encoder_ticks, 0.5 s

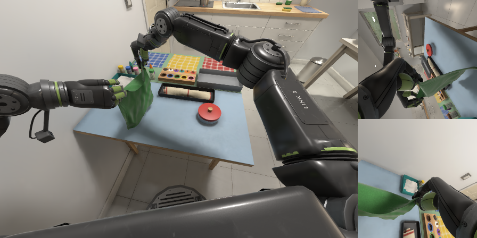R joints 98 10 -84 62 93 -50 1, 627 82 241, 14 17 -98, 61 76 22, 0, tips 14 46 123, 22 51 126, 7 53 128, -12 47 121, -28 49 109. L joints 47 65 -28 131 96 -53 -75, 431 147 244, 79 -28 -54, 34 94 0, 0, tips 9 -50 122, 21 -47 124, 2 -54 129, -12 -47 122, -28 -49 109. Torso joints 337. Base. Camera 97 -9 518, 60 -9 -79, -14 -99 0
3161,2164,1088,2748,3103,1478,2057,0,14,46,123,22,51,126,7,53,128,-12,47,121,-28,49,109,2579,2783,1734,3536,3140,1442,1198,0,9,-50,122,21,-47,124,2,-54,129,-12,-47,122,-28,-49,109,337,0,0,2048

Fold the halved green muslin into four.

3158,2155,1100,2721,3126,1459,2014,0,20,80,102,18,27,114,5,37,119,-12,47,121,-28,50,109,2580,2784,1735,3537,3142,1441,1200,0,20,-81,103,18,-27,114,6,-36,118,-12,-48,122,-27,-49,109,337,0,0,2048
